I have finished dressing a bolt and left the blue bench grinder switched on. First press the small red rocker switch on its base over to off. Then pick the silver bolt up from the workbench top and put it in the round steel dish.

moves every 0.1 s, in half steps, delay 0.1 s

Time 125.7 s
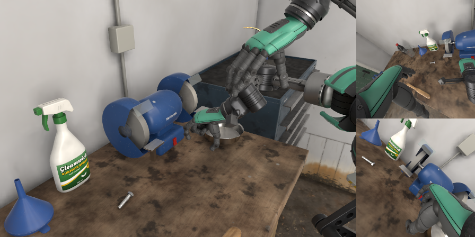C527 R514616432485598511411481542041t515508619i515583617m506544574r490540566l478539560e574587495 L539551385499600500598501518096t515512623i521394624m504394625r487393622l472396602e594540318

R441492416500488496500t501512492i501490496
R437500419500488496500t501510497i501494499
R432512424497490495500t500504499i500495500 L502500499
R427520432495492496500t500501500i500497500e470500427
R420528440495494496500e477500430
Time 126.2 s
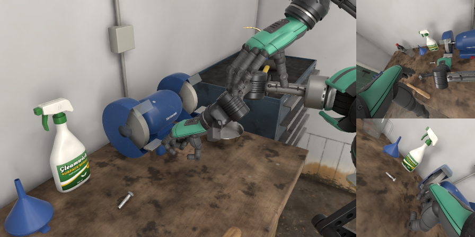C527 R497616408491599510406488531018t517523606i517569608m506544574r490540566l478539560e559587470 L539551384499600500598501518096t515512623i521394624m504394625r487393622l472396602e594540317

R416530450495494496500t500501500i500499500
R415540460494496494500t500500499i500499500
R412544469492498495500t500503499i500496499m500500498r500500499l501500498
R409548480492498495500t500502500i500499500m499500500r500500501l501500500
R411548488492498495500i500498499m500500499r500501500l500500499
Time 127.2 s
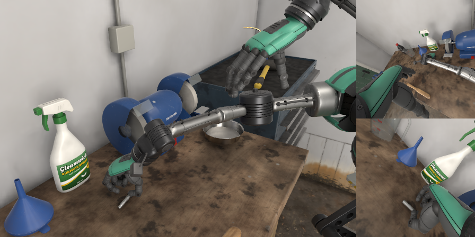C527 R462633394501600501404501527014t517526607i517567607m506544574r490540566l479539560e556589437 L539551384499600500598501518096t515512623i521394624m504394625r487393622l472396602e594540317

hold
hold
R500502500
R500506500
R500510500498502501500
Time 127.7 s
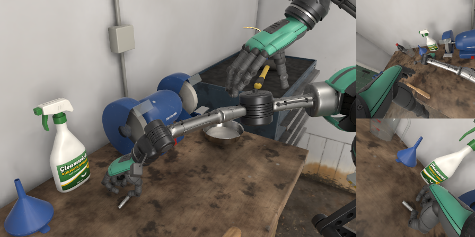C527 R462634395500600501404500527014t517526607i517568607m506544574r490540566l479539560e556590437 L539551384499600500598501518096t515512623i521394624m504394625r487393622l472396602e594540317

R502510499
R503510501
R501510502
R500510500
R500508500
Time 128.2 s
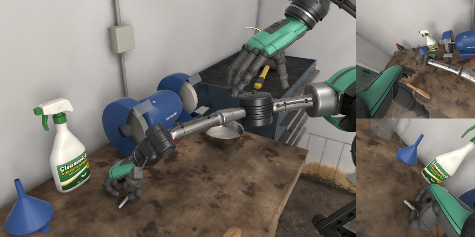C527 R462637395500600500404500528014t517526607i517568607m506544574r490540566l479539560e556591437 L539551384499600500598501518096t515512623i521394624m504394625r487393622l472396602e594540317

R502508499
R500508500
R500510500
R500508500
R500508500
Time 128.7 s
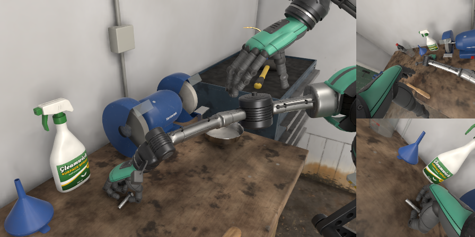C527 R462639395500600500404500528014t517526607i517568607m506544574r490540566l479539560e556593437 L539551384499600500598501518096t515512623i521394624m504394625r487393622l472396602e594540317

R500506500
R502506499
R503506501
R500500500
hold
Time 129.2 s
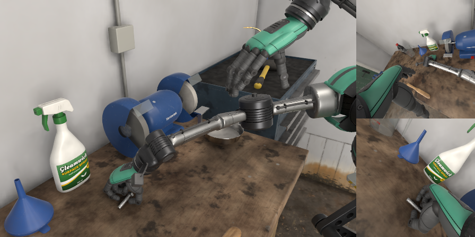C527 R462640395500600500404500528014t517527606i517568607m506544574r490540566l479539560e556593437 L539551384499600500598501518096t515512623i521394624m504394625r487393622l472396602e594540317

hold
Ri500500501
hold
Rt499499500
Rt500501500
Rt500505500i500495500
hold
Ri500495500
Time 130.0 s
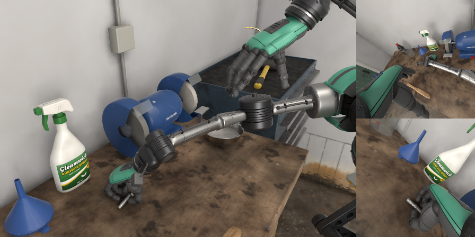C527 R462640395500600500404500528009t517530606i518564608m506543574r490540566l479539560e556593437 L539551384499600500598501518096t515512623i521394624m504394625r487393622l472396602e594540317

Rt500502500i500495500
hold
Rt500502500i500495500
Rt500503500i500495500
Rt500503500
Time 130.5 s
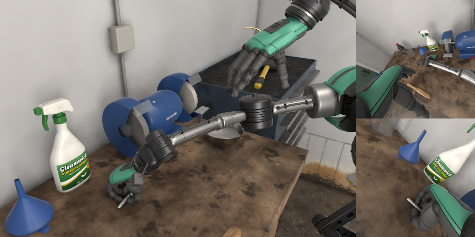C527 R462640395500600500404500528003t517533607i518558608m506543574r490540566l479539560e556593437 L539551384499600500598501518096t515512623i521394624m504394625r487393622l472396602e594540317

Rt500503500i500495500
Rt500500499i500499499
Rt501502498i501497498m500500498r500501498l500500498
Rt501503497i501497497m500500497r500500497l501500497
R503496501m500500497r500500497
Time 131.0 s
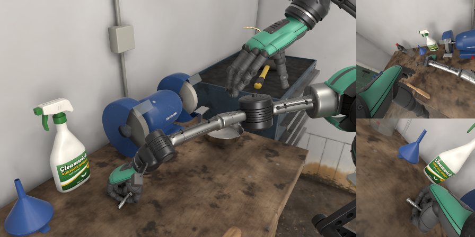C527 R462640395500600500404500528001t517534606i519556607m506544573r490540565l479539559e556593437 L539551384499600500598501518096t515512623i521394624m504394625r487393622l472396602e594540317

R503488501t500504499i500496499m500500497r500500497l501501497
R500470500m500500497r500500497
R500448500m500500497r500500497l500500498
R500434500t501504499i501495498m500500497r500500497l500500498
R500432500
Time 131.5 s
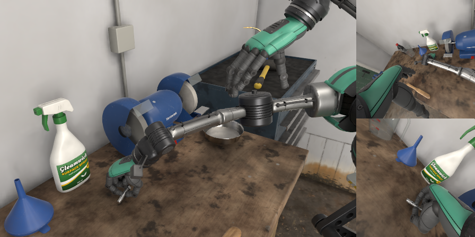C527 R462631395500600500404500528000t517535606i519555608m506544568r491540560l479540554e556589438 L539551384499600500598501518096t515512623i521394624m504394625r487393622l472396602e594540317

R500448500m500500497r500501497l500501498
hold
Rt501505498m500500497l500501498
Rm500501498r499501499
hold
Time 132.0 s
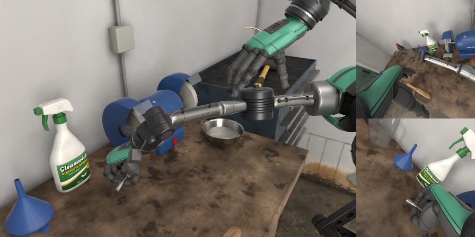C527 R462625395500600500404500528000t517535606i519555608m506544564r491541557l479541552e556586437 L539551384499600500598501518096t515512623i521394624m504394625r487393622l472396602e594540317

R515494505500498500500
R533486513500496500500r500501499l500501499
R558478526500494500500
R577470536502490499500e507506610
R591468544502488499500e514500613
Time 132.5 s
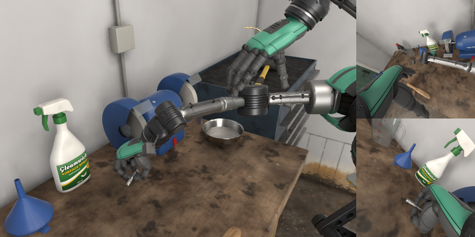C527 R472621399499600501403499524000t517535606i519555608m506545563r490542556l478542551e555588454 L539551384499600500598501518096t515512623i521394624m504394625r487393622l472396602e594540317

R593468547501488497500e522500603
R592470550501490497500e527502593
R589470552502490496500e532498588
R588476554502488496500e537498585
R586478558501488497500e546498585
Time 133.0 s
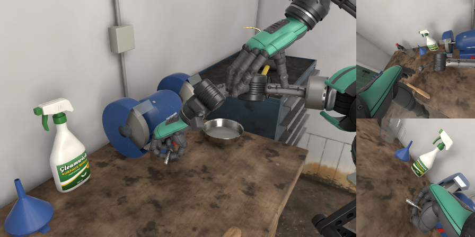C527 R495613412499600502401499514000t517535606i519555608m506545563r490542556l478542550e563589479 L539552384499600500598501518096t515512623i521394624m504394625r487393622l472396602e594540317

R583480565501488497500
R581488570501488497500
R577496575501488497500
R573502580501488497500
R568508583499488498500
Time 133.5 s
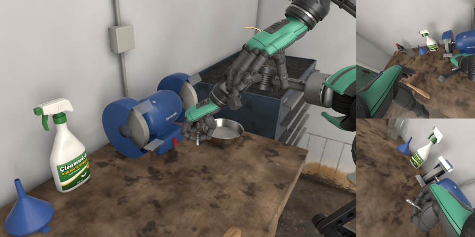C527 R514611429499600502400499505000t517535606i519555608m506545563r490542556l478542550e576588497 L539551384499600500598501518096t515512623i521394624m504394625r487393622l472396602e594539317

R563514586499488498500
R557518587499488498500
R553524589499488498500
R547530591499488498500
R544534590499488498500e633470528
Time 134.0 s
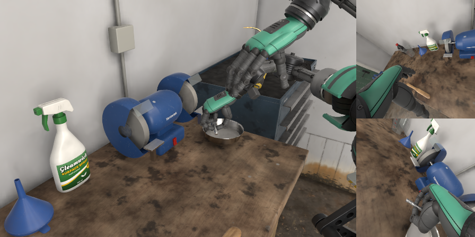C527 R530617454499600502400499493000t517535606i519555608m506545563r490542556l478542550e612582518 L539551384499600500598501518096t515512623i521394624m504394625r487393622l472396602e594539317

R540538590497488499500e627476513
R537540590497488499500
R529536576497490499500
R521528555499492498500
R511514531
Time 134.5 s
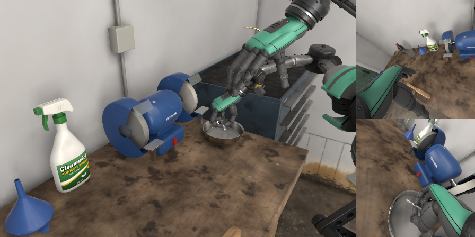C527 R538626473499600500401499483000t517535606i519555608m506545563r490542556l478542550e635577519 L539551385499600500598501518096t515512623i521394624m504394625r487393622l472396602e594540317

R503504512
R501502502500500500500
hold
hold
R500506500
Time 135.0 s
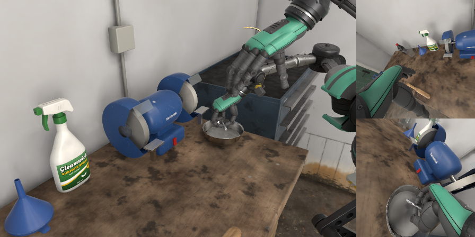C527 R539627476500600500402500482000t517535606i519555608m506545563r490542556l478542550e639576518 L539551384499600500598501518096t515512623i521394624m504394625r487393622l472396602e594540317

R499520498
R499532498
R500534500
R500528500
R502518499
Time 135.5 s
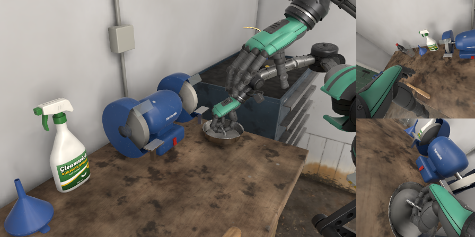C527 R538634476500600500402500482000t517535606i519555608m506545563r490542556l478542550e638576518 L539551384499600500598501518096t515512623i521394624m504394625r487393622l472396602e594540317

R502512499
R500510500
R500506500
hold
hold
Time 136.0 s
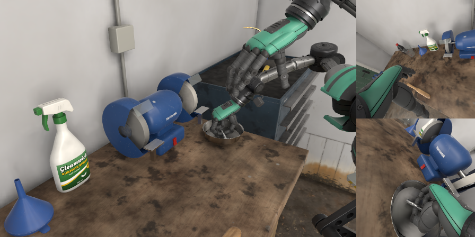C527 R539636476499600500402499482000t517535606i519555607m506545563r490542556l478542550e638576518 L539551384499600500598501518096t515512623i521394624m504394625r487393622l472396602e594540317

R500502500t501503499i500497498
R500498500t500501500i500499500
R500494500t500499500i500501500
R500484500t500499500i500501500
R500462500t500498500i500502500
R500440500t500497500i500502499e504506500
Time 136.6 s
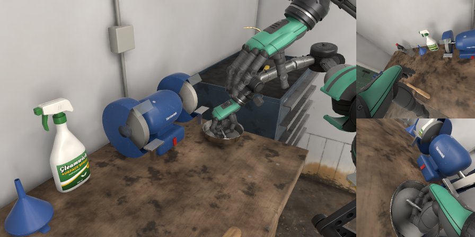C527 R538635476500600500402500482002t517534606i519556608m506545563r490542556l478542550e638576518 L539551384499600500598501518096t515512623i521394624m504394625r487393622l472396602e594540317

R500424500t500494501i499508500m500499502r500499502l500499501e503510501
R500418500t499490500i498513500m500499506r500499504l500499503
R500416500t499490499i498514500l501498506
R498420501t500494499i499509500m500500506r500499506l501499504
R498434501m500500505
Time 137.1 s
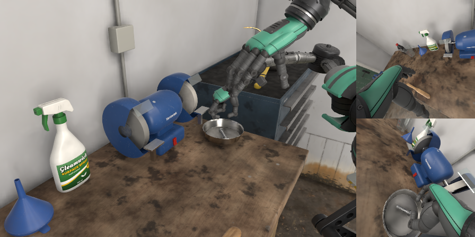C527 R539616476499600500402499482018t516523606i517569607m506543568r490541559l478541554e638577518 L539551384499600500598501518096t515512623i521394624m504394625r487393622l472396602e594540317

R500452500m500500504r500499505l500500502
R500474500m500500503r500500502
R500490500r500500502l500500502
Rl500500502
hold
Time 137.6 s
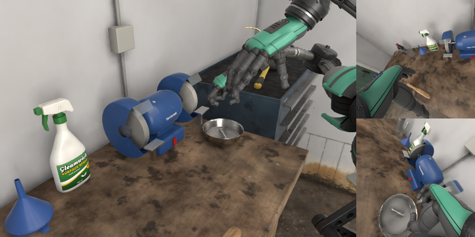C527 R539606476500600500402500482022t517521606i517573607m506543574r490540565l478540558e636577519 L539551384499600500598501518096t515512623i521394624m504394625r487393622l472396602e594540317

hold
Rl501499501
hold
hold
hold
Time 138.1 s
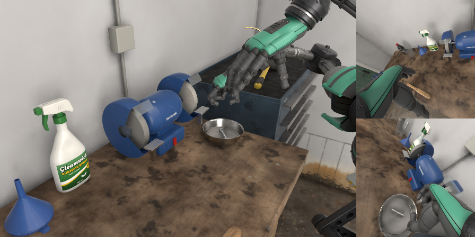C527 R539606476500600500402500482022t517521606i517573607m506543574r490540566l479539560e636577519 L539551384499600500598501518096t515512623i521394624m504394625r487393622l472396602e594540317

hold
hold
hold
hold
hold
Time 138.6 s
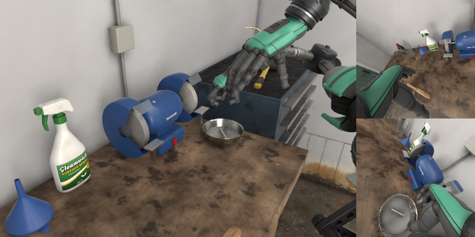C527 R539606476500600500402500482022t517521606i517573607m506543574r490540566l479539560e636577519 L539551384499600500598501518096t515512623i521394624m504394625r487393622l472396602e594540317

done
